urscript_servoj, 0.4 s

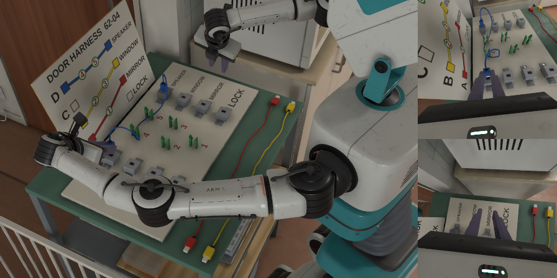R joints 101 0 -104 58 -97 91 -49, 609 -67 122, 27 -32 -91, -94 -31 -17, 32. L joints 80 50 -82 40 -49 80 -87, 613 363 78, 23 -67 -70, -95 -32 0, 19. Torso joints 320. Base. Camera -230 794 1144, 47 -46 -75, -70 -71 0
servoj([1.7708, -0.0008, -1.8219, 1.0150, -1.6865, 1.5883, -0.8601]) # right
rq_move(192) # right
servoj([1.3927, 0.8645, -1.4341, 0.6945, -0.8538, 1.3984, -1.5263]) # left
rq_move(217) # left
set_torso([0.320])
set_base([0.000, 0.000, 0.0000])

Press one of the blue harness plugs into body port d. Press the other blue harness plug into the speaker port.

servoj([1.3935, 0.8529, -1.4322, 0.6628, -0.8537, 1.4122, -1.5412]) # left
rq_move(254) # left
set_base([0.000, 0.000, -0.0003])
